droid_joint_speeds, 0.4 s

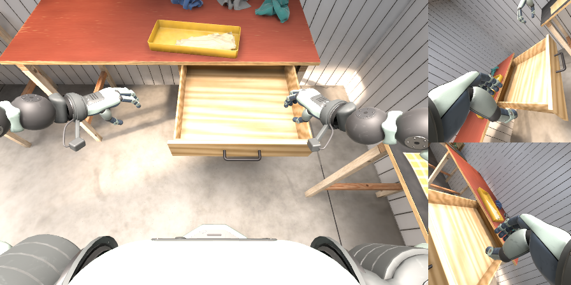R joints 96 82 83 137 35 25 -73, 459 -215 1054, 31 14 -94, 86 39 34, 32, tips 12 17 104, 18 61 106, 3 62 105, -10 62 102. L joints 126 86 50 124 28 -8 -96, 455 238 1053, 24 -25 -94, -64 69 -35, 55, tips 12 -5 104, 17 -73 105, 4 -73 105, -10 -73 102. Torso joints 802. Base. Head 0 62. Camera 117 0 1516, 47 0 -88, 0 -100 0

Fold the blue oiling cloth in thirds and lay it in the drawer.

[0.08, 0.01, 0.05, -0.04, 0.10, -0.10, 0.05, 0.60, 0.000, 0.000, 0.000, 0.000, 0.000, 0.000, 0.000, 0.000, 0.000, 0.000, 0.000, 0.000, 0.04, 0.08, 0.02, 0.05, 0.08, 0.03, -0.01, 0.31, 0.000, 0.000, 0.000, 0.000, 0.000, 0.000, 0.000, 0.000, 0.000, 0.000, 0.000, 0.000, 0.000, 0.000, 0.000, 0.000, 0.00, 0.00]
